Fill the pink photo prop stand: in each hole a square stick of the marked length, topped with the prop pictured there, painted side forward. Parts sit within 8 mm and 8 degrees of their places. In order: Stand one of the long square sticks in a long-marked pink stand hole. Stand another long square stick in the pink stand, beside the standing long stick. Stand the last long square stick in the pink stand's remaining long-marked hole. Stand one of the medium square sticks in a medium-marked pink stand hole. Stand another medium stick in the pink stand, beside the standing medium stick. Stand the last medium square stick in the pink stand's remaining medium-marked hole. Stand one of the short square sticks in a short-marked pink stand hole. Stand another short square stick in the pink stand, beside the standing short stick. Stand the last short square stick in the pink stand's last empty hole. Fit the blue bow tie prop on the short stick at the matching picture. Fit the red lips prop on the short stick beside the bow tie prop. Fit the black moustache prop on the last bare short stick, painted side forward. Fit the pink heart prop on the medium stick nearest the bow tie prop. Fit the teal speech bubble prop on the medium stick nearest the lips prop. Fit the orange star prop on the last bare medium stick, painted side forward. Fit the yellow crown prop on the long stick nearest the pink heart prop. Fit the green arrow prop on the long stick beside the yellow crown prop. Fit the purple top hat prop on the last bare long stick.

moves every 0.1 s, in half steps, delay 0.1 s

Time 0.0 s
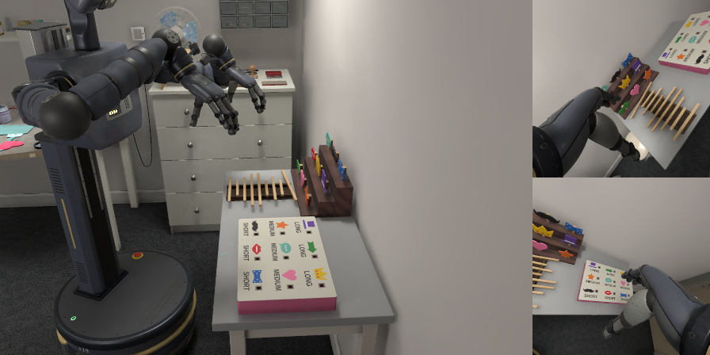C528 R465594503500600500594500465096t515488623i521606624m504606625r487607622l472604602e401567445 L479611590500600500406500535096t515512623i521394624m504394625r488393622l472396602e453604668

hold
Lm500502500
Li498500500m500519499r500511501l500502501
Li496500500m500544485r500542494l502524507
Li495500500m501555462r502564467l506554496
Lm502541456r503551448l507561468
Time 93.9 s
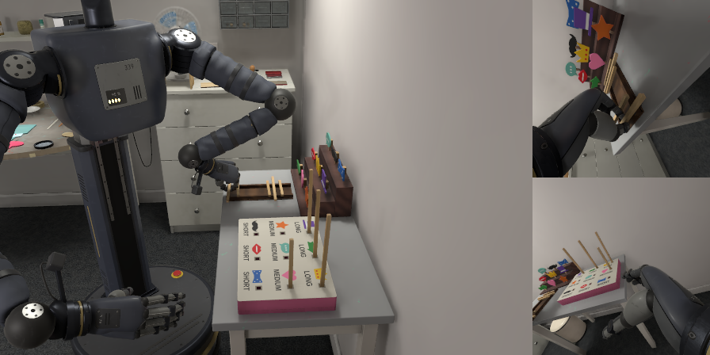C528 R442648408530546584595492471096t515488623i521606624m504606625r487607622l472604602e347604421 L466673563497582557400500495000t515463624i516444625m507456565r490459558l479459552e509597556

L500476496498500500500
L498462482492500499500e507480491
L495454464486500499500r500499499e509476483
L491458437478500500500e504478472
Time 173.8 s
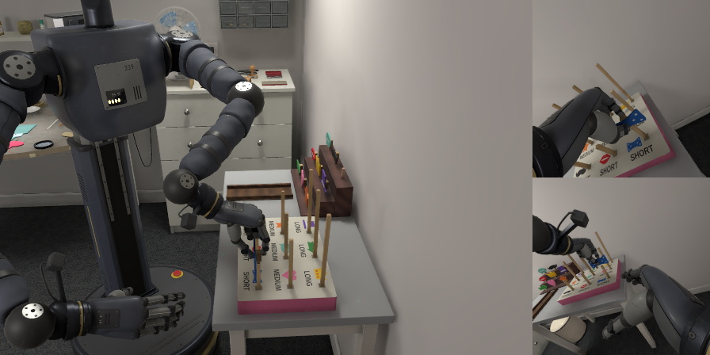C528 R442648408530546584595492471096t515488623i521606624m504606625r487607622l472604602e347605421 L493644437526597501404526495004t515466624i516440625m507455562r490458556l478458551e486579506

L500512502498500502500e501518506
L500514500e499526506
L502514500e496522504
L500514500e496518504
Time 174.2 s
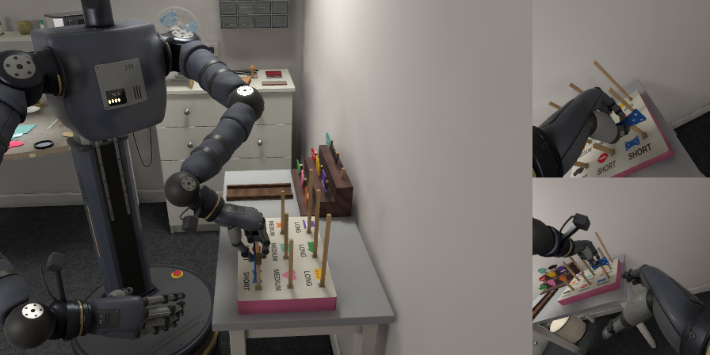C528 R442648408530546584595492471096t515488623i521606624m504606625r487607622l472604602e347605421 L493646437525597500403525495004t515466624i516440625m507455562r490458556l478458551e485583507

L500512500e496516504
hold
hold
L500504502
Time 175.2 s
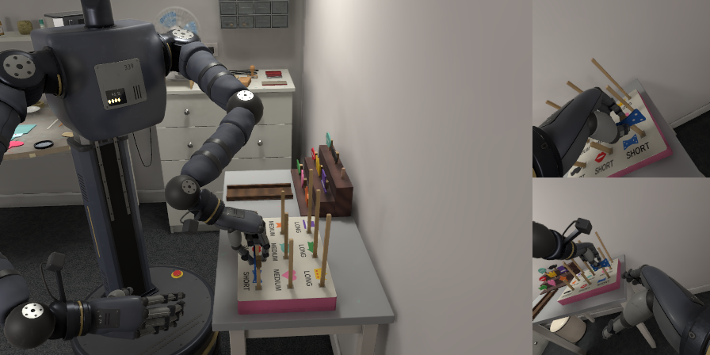C528 R442648408530546584595492471096t515488623i521606624m504606625r487607622l472604602e347604421 L493648437524597499403524495004t515466624i516440625m507455562r490458556l478458551e486586509

L502520502497500508500
L500520502499500506500
L500520502
hold
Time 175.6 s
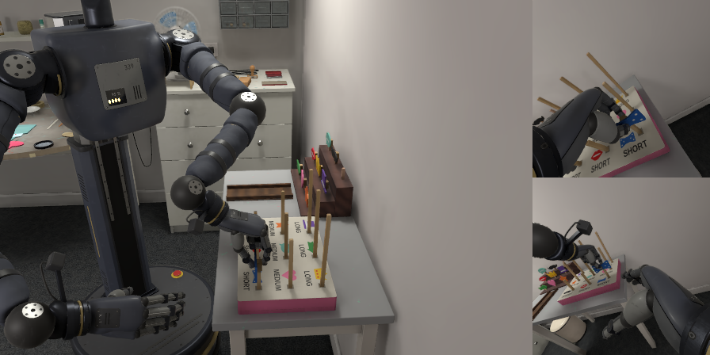C528 R442648408530546584595492471096t515488623i521606624m504606625r487607622l472604602e347604421 L493651437520598497402519494004t515466624i516440625m507455562r490458556l478458551e487587510

hold
hold
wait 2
L500506500
L500502500t502488497i502511497r500499500
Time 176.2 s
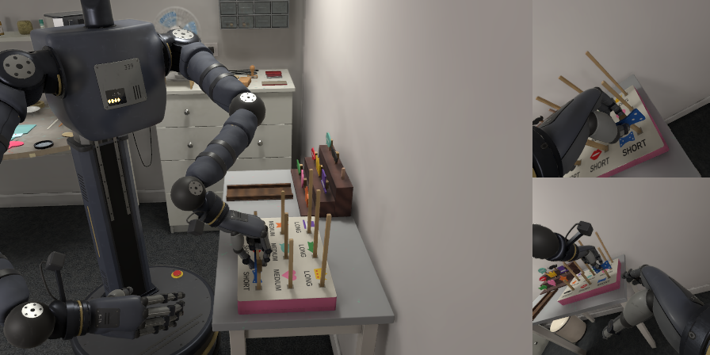C528 R442648409530546584595492471096t515488623i521606624m504606625r487607622l472604602e347604421 L493651437519598497402519494003t515465624i515439625m507455562r490458556l478458551e486587510

Lt501496499i501504499r500499500
Lt500501500i500499500r500501500
Lt500502500i500498500r500501500
Lt500503500i500497500
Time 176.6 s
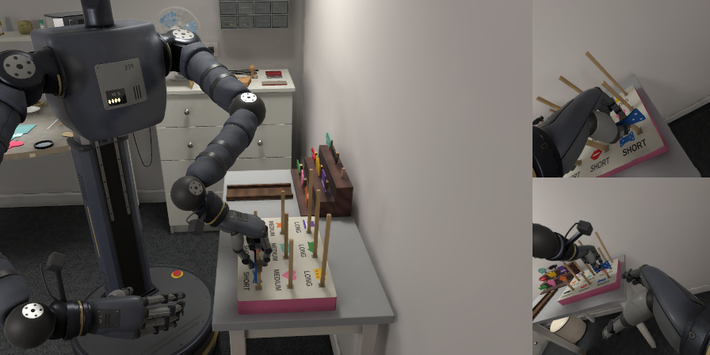C528 R442648408530546584595492471096t515488623i521606624m504606625r487607622l472604602e347605421 L493651437519598497402519494006t515467624i516437625m507455562r490458556l478458551e486587510

Lt500503500
hold
Lt500503500m500501505r500500503l500502504
L500498502i499500500m500502507r500501504l500501503
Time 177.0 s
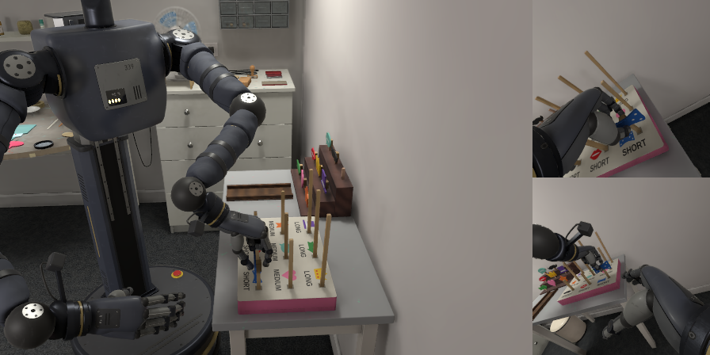C528 R442648408530546584595492471096t515488623i521606624m504606625r487607622l472604602e347604421 L493652437519598497402519494010t515470624i516435625m507455562r490458556l478458551e486587510

L500492500502500496500m499501508r500501507l501502506
L500486500501500492500m499500506
L498476500503500486500m500500505r500501504l500500503
L498468500505500484500m500500502r500500502l500500502
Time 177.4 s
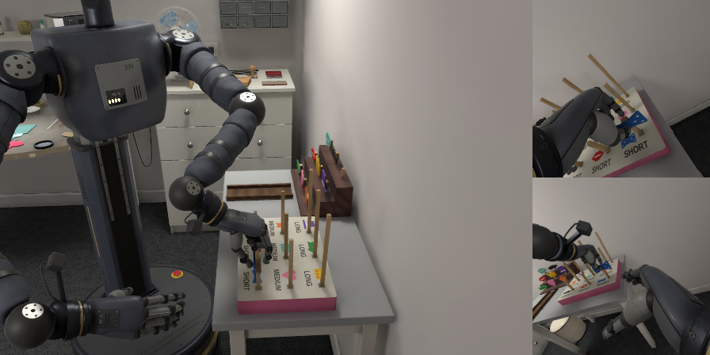C528 R442648408530546584595492471096t515488623i521606624m504606625r487607622l472604602e347604421 L493649438523597498403523494011t515472624i515435625m506457571r490459563l479461557e486587509

L498460502505500484500m500500502r500500502l500500502
L501454512505500488500
L509452537503500494500
L519454563
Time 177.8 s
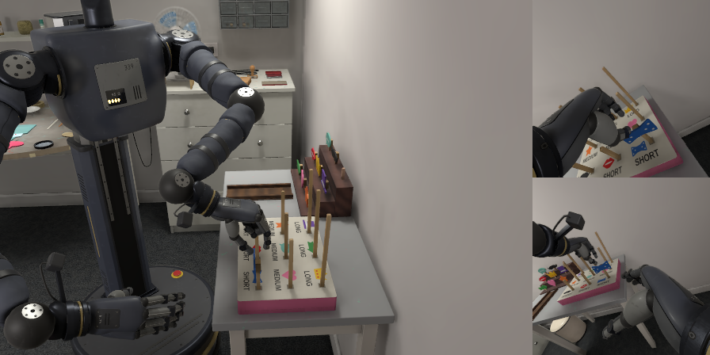C528 R442648408530546584595492471096t515488623i521606624m504606625r487607622l472604602e347604421 L494639441534594502406534496011t515472624i515435625m506457574r490460566l478460559e488582509

L527450580
L528446588500500500500e567452559
L528444590e563422557
L528446592e555414560
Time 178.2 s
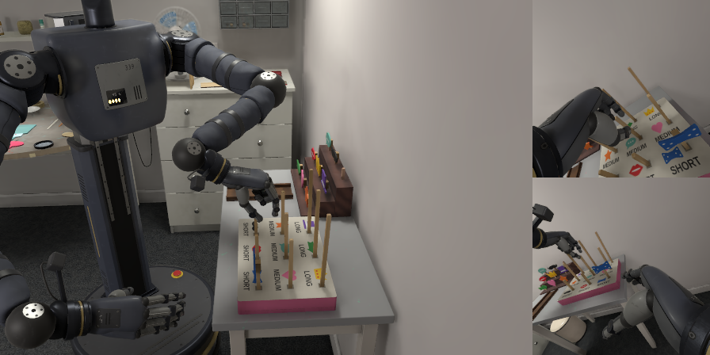C528 R442648408529546584595492471096t515488623i521606624m504606625r487607622l472604602e347605421 L500627459534594501406534496011t515472624i515435625m506457574r490459566l478460559e503572522

L528452596e548426566
Re500502500 L530460598e542430573
L535472601e535422577
L535482603e527422580
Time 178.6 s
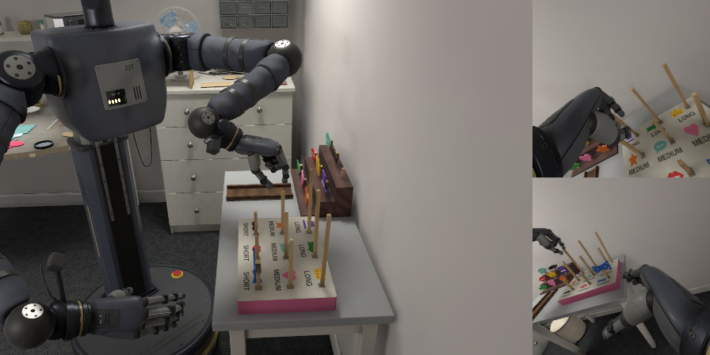C528 R442648408530546584595492471096t515488623i521606624m504606625r487607622l472604602e347605421 L506618481534594501406534496011t515472624i515435625m506457574r490459566l478460559e512555538

L535494603e524450588
L537504603e522482598
L539516601e519500603
L538526599e513516607
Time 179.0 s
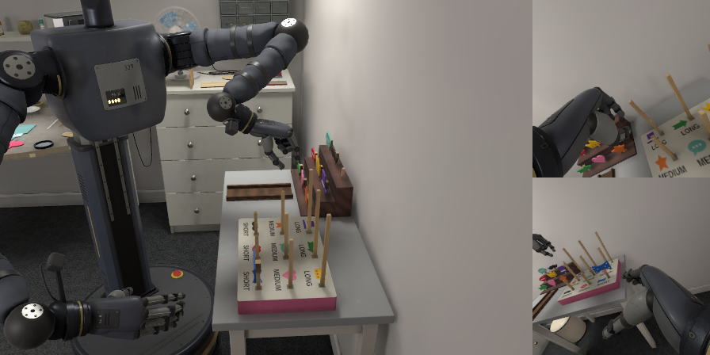C528 R442648408530546584595492471096t515488623i521606624m504606625r487607622l472604602e347605421 L514619503534594501406534496011t515472624i515435625m506457574r490459566l478460559e517548560

L536532597
L536534597
L536534597e485540630
L534536597e472554643
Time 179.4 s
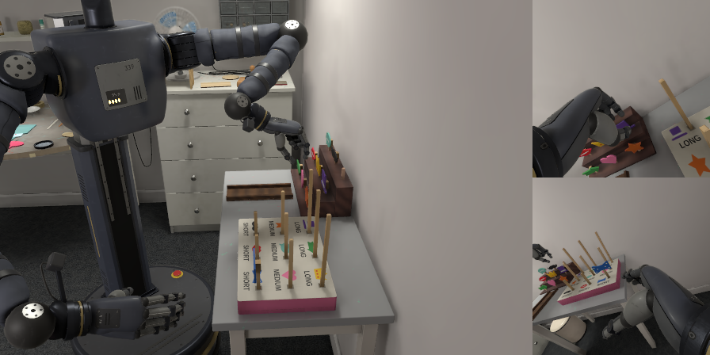C528 R442648408530546584595492471096t515488623i521606624m504606625r487607622l472604602e347605421 L523626525534594502406534496011t515472624i515435625m506457574r490459566l478460559e517555587

Re502498500 L534534599e452552647
L533530602e434540640
L529526602e421522631
L527522602
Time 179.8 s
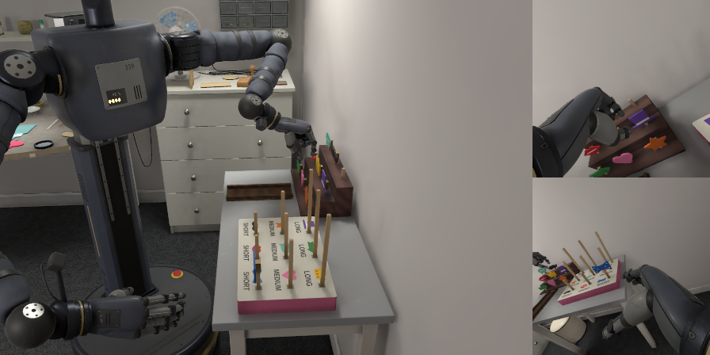C528 R442648409529546584595492471096t515488623i521606624m504606625r487607622l472604602e347605421 L530633547534594502406534496011t515472624i515435625m506457574r490459566l478460559e503564618

L527520604
L527520606
L523518606
L521516607e411472560
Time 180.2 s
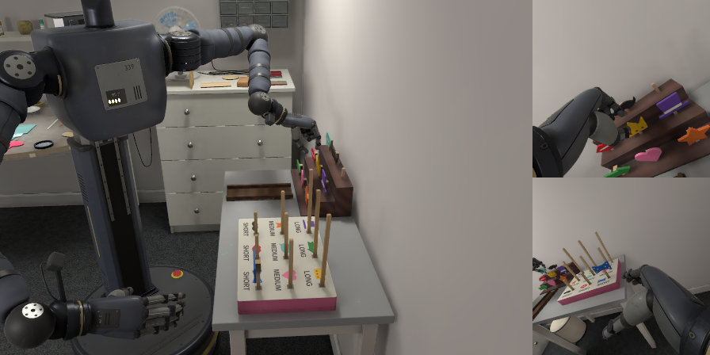C528 R442648408530546584595492471096t515488623i521606624m504606625r487607622l472604602e347605421 L535637567534594502406534496011t515472624i515435625m506457574r490459566l478460559e488562634

L521514605e420470547
L521516601e429476536
L517522583
L511528561
